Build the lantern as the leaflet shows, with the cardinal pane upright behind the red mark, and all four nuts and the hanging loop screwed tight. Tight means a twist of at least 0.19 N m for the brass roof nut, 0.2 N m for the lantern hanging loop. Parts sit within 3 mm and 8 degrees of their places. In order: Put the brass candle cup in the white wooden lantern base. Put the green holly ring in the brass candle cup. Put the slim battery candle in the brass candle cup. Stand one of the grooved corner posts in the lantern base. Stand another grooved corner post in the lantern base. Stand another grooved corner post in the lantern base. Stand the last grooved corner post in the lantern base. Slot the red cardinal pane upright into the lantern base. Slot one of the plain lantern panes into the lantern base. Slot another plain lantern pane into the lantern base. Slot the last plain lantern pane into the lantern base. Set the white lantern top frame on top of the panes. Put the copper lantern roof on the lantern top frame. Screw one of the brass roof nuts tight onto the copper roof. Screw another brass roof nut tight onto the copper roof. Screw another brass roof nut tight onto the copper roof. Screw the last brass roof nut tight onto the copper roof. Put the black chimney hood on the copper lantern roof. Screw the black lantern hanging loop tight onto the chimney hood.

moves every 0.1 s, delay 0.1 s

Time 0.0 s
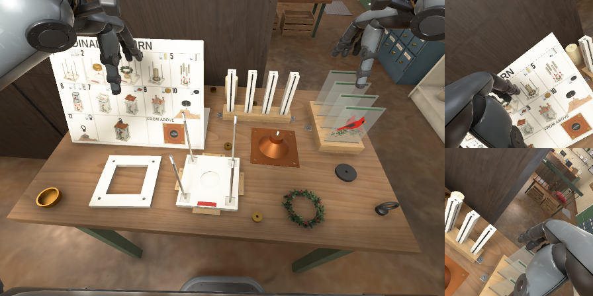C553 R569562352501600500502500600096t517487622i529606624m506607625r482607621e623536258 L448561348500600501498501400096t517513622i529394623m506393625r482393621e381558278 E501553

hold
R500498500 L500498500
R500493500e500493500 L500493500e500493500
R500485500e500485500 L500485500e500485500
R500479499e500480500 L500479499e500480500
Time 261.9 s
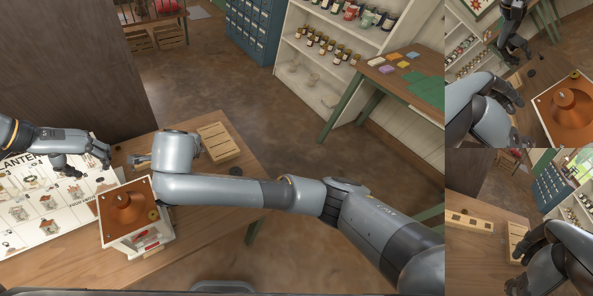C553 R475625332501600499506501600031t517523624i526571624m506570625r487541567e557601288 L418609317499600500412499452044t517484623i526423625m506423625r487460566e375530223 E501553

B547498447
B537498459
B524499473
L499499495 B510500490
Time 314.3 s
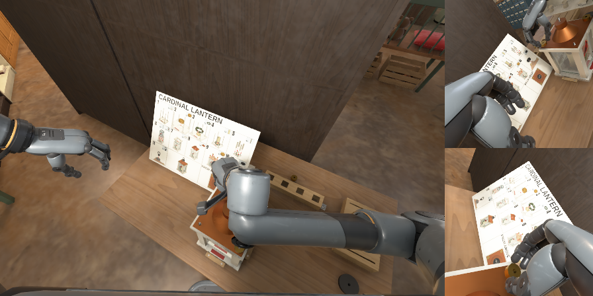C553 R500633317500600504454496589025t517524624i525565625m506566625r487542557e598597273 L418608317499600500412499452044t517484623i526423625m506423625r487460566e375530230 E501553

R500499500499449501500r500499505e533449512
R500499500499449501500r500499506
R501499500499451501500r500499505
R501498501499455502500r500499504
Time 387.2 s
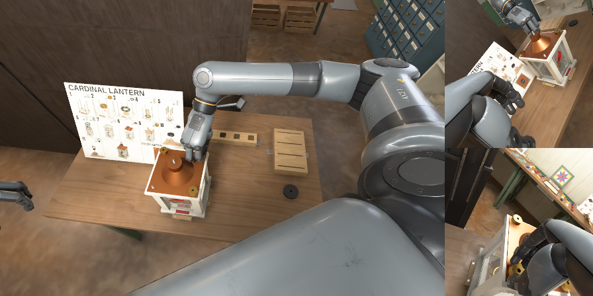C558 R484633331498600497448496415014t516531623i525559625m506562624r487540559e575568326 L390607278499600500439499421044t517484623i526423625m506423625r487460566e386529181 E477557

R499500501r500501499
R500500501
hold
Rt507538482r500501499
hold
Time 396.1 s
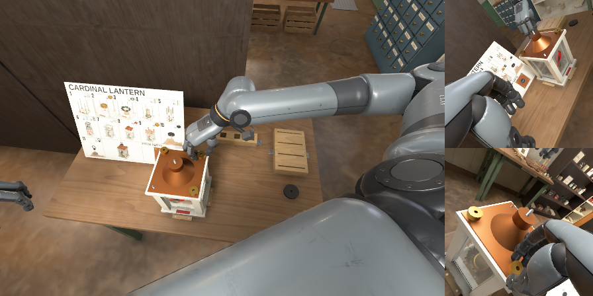C558 R485633331497600500403497477018t517531624i525565625m506564625r487540567e592563317 L390607278499600500439499421044t517484623i526423625m506423625r487460566e386529181 E477557

R500500500500514500500
R500500500500518501500r500500497
R500500500500520501500t506528488m500486494r500500497
R500499501500518500500t509532486i498481493m500484493
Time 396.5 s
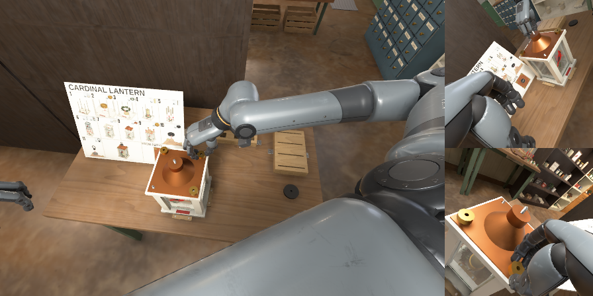C558 R484633331496600500400496499015t513532623i525563625m506563624r487540563e595566314 L390607278499600500439499421044t517484623i526423625m506423625r487460566e386529181 E477557

R500499502500515500500t511536483i498480492m500482491r500500497
R500500502501509500500t512538482i498480492m500481491
Rr500500497 L501500501
Rt512537481i498478491m500486493r500501497
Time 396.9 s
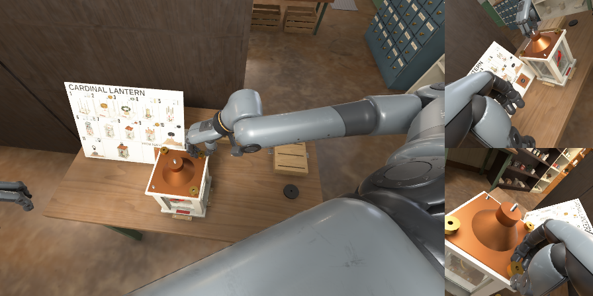C558 R484633331497600502401497516013t512532623i525563625m506560623r487540560e596569311 L390607278499600500439499421044t517484623i526423625m506423625r487460566e386529181 E477557

hold
R501500500500501500500
R500500500500504500500t513537481r500501499
R500500500500508500500
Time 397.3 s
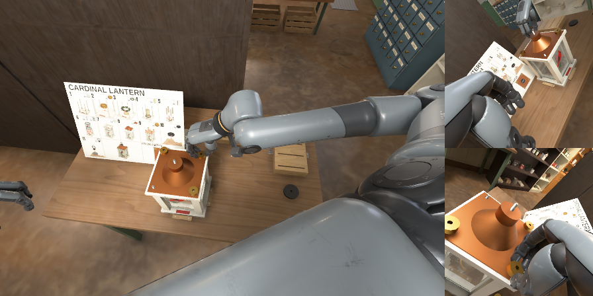C558 R485633331497600502402496517012t512533622i525564625m506560623r487541557e596569311 L390607278499600500439499421044t517484623i526423625m506423625r487460566e386529181 E477557

R500500500500510500500
R500500500500512500500t514537481r500501500
R500500500500511500500
R500500500500509500500
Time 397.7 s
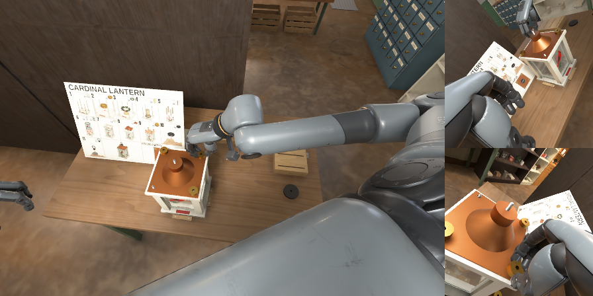C558 R484633331497600502405496531013t511533622i525564625m506560623r486542557e597573308 L390607279499600500439499421044t517484623i526423625m506423625r487460566e386529181 E477557

R500500500500506499500t516537481
hold
hold
R500500502500499500500t507529488i498483494m500488495
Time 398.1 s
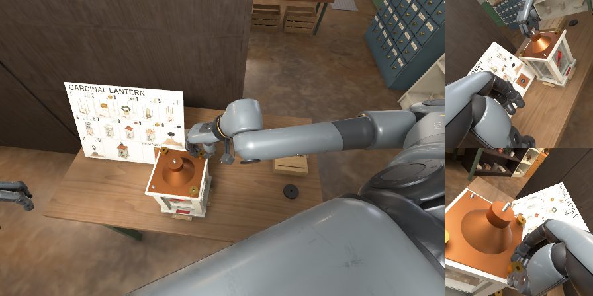C558 R485633331498600502407497537013t518532623i525563625m506561623r486543557e596575308 L390607279499600500439499421044t517484623i526423625m506423625r487460566e386529181 E477557

R500500501500497500500t501510497i499494498m500496498
R500500501500498499500t498500500i500501500m500501500
R499500501500500498500t499499500i500501500m500501500
R499498500499501498500t499498500i500502500m500502500
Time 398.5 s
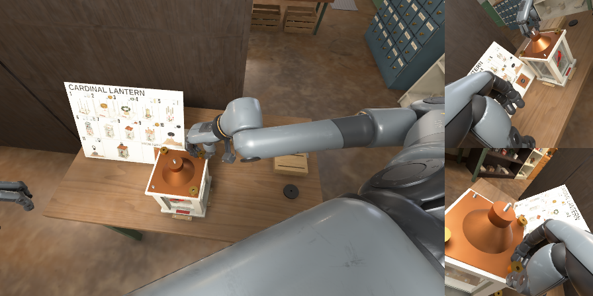C558 R484633331499600502406498534018t518530624i525565625m506563624r486543557e596574309 L390607279499600500439499421044t517484623i526423625m506423625r487460566e386529181 E477557

R499496499499500498500t500499499i500502500m500502500
R499493499t500494499i500505499m500506500r500499501
R499492499t499493500i501506500m500508501r500499505
R500492500i500503500m500506501r500497507
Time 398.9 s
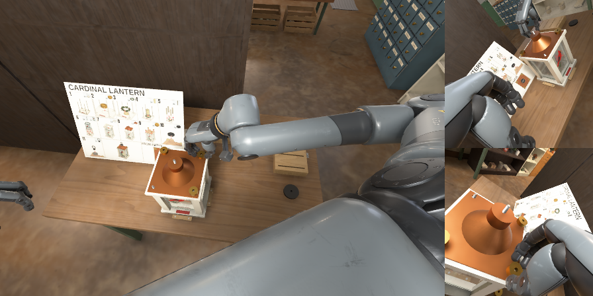C558 R484631331501600501406500534027t517525623i526570625m506568624r487542558e595573310 L390607278499600500439499421044t517484623i526423625m506423625r487460566e386529181 E477557

R500493500t499498501m500502501r500498507
R500496500r500499505
Rm500499500r500500503
hold
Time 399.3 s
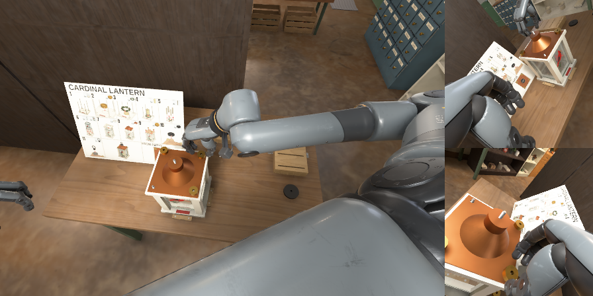C558 R484629331501600501406500534031t517523624i526570625m506570625r487540565e595572311 L390607278499600500439499421044t517484623i526423625m506423625r487460566e386529181 E477557

Rr500500501
R500499501t500498500i500502500m500502500
R499493507t500492500i501508500m500508500
R498489516m500508500
R496494530499499500500
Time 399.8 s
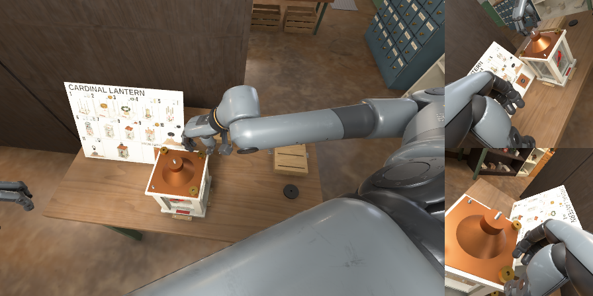C558 R483626334501600501406500534042t517518624i526576625m506576625r487540566e594570312 L390607279499600500439499421044t517484623i526423625m506423625r487460566e386529181 E477557

R495505538
R495525531
R497544518
R499553507
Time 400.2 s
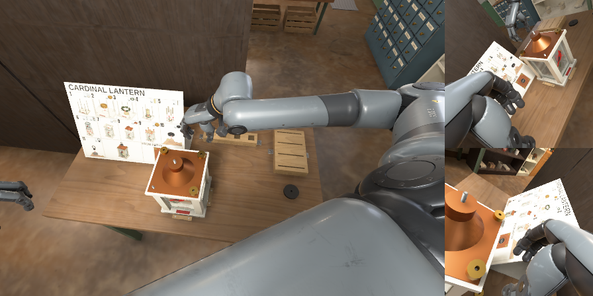C558 R482636346501600499406501533046t517515624i526578625m506578625r487540566e589574314 L390607278499600500439499421044t517484623i526423625m506423625r487460566e386529181 E477557

R501555501
R501555499501500500500e490525492
R500555498
R500551499
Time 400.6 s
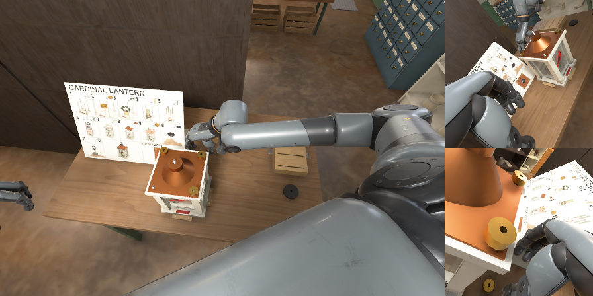C558 R482660347501600500406501533047t517515624i526578625m506578625r487540566e584586312 L390607279499600500439499421044t517484623i526423625m506423625r487460566e386529181 E477557

R500545499
R500533499
R500522499
R501511499
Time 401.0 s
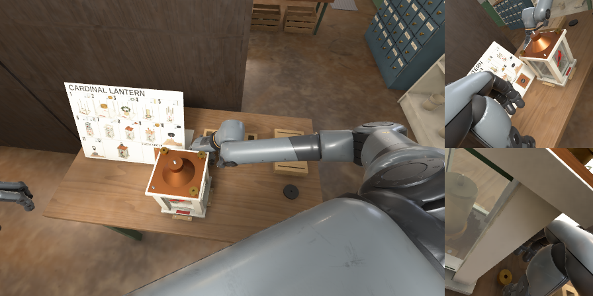C558 R482675347501600500406501533047t517515624i526578625m506578625r487540566e580593309 L390607278499600500439499421044t517484623i526423625m506423625r487460566e386529181 E477557

R501504499
hold
hold
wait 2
R500499500
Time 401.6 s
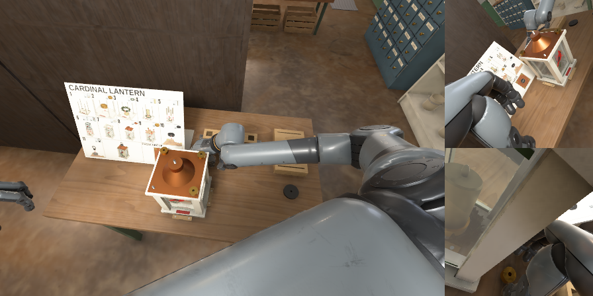C558 R482676347501600500406501533047t517515624i526578625m506578625r487540566e580594309 L390607278499600500439499421044t517484623i526423625m506423625r487460566e386529181 E477557

hold
R500499500
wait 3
R500507500500499500500t500507500i499494500m500495500
R500514500
R499516500t500507500i499494500m500495500
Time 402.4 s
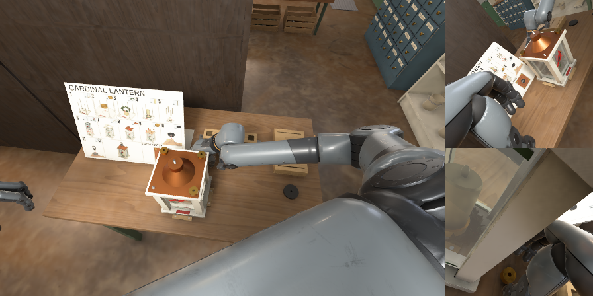C558 R482679347501600500405501532038t517520624i526574625m506575625r487540566e579594309 L390607279499600500439499421044t517484623i526423625m506423625r487460566e386529181 E477557

R500514500t500505500i499494500m500495500
R500508500t500504500i499494500m500495500
Rt500504500i499494500m500495500
Rt500505500i499493500m500495500
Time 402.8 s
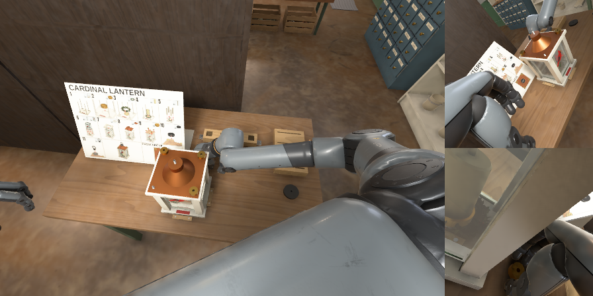C558 R482683347501600500405501532028t517524624i525568625m506570625r487540566e578596308 L390607278499600500439499421044t517484623i526423625m506423625r487460566e386529181 E477557

Rt500505500i499493500m500495500
Rt500505500i499493500m500495500
Rt500505500i499493500m500495500
Rt500502499i500497499m500499499
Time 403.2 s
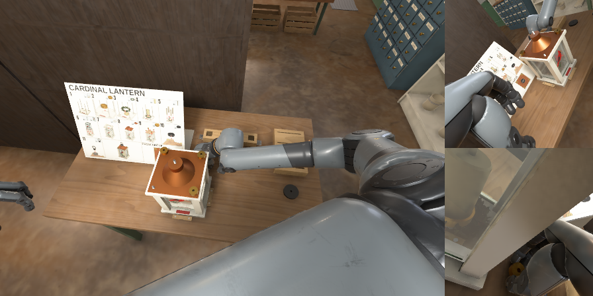C558 R482683347501600500405501532018t517528624i525562626m506565625r487540566e578596308 L390607278499600500439499421044t517484623i526423625m506423625r487460566e386529181 E477557

Rt501507498i500496498m500498499r500500499
Rt501513496i500494497m500496498r500500497
Rt502515496i499493498m500494498
R500500500i499493498r500500497
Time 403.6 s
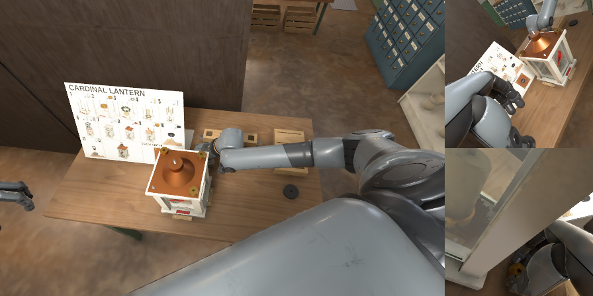C558 R482683347501600500405501532016t516529624i525561625m506564625r487540565e578596308 L390607278499600500439499421044t517484623i526423625m506423625r487460566e386529181 E477557

Ri499492498r500500497
hold
Rr500500497
R500498500
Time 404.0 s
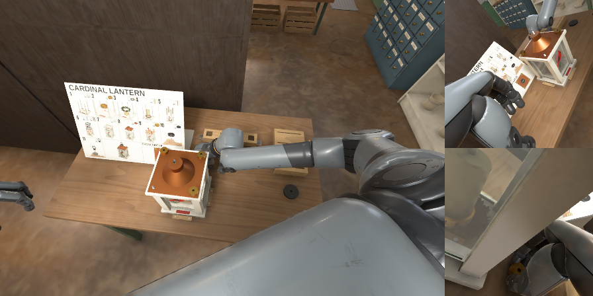C558 R482683347501600500405501532016t517530623i525560625m506564625r487540561e578596308 L390607279499600500439499421044t517484623i526423625m506423625r487460566e386529181 E477557

R500487500r500500497
R500474501
R500459500
R501449500r500501499
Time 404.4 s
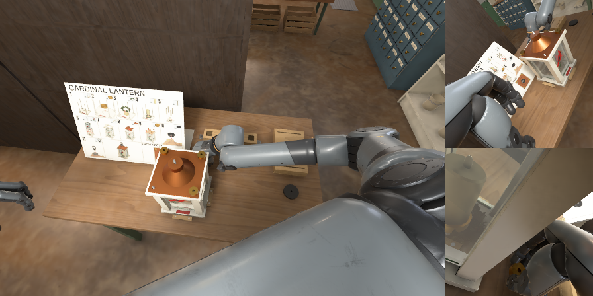C558 R482675347501600500405501532016t517530624i525560625m506564625r487540558e581592309 L390607278499600500439499421044t517484623i526423625m506423625r487460566e386529181 E477557

R501443500500500500500
R500440499500499500500
R498439498500496500500r500501499e510465514
R496441495499491500500
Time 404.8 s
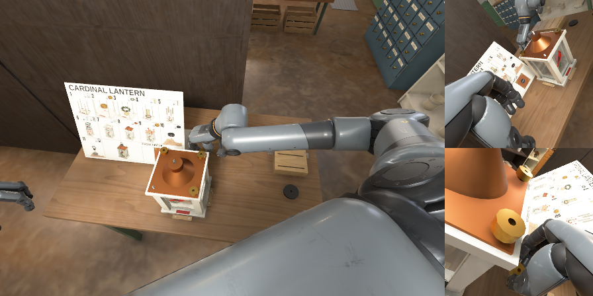C558 R482650347500600501405500531016t517530624i525560625m506564625r487541558e587579314 L390607279499600500439499421044t517484623i526423625m506423625r487460566e386529181 E477557

R493447491499483499500
R490454486500476499500
R488464484500472500500
R488472484499470500500
